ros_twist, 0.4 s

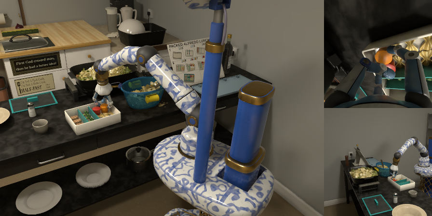R 677 -11 888, 17 -18 -97, -36 91 -23, 48, tips 0 29 102, 27 17 146, -30 19 147. Base. Camera -475 915 1690, 54 -68 -50, -77 -64 2

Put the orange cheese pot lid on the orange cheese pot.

twist: {linear: {x: 0.003, y: 0.000, z: -0.003}, angular: {x: 0.03, y: 0.06, z: 0.00}}
gripper: {position: 0.033}
thumb: {thumb_x: 0.000, thumb_y: 0.000, thumb_z: 0.000}
index: {index_x: 0.000, index_y: 0.000, index_z: 0.000}
middle: {middle_x: 0.000, middle_y: 0.000, middle_z: 0.000}
cmd_vel: {linear: {x: 0.000, y: 0.000}, angular: {z: 0.000}}
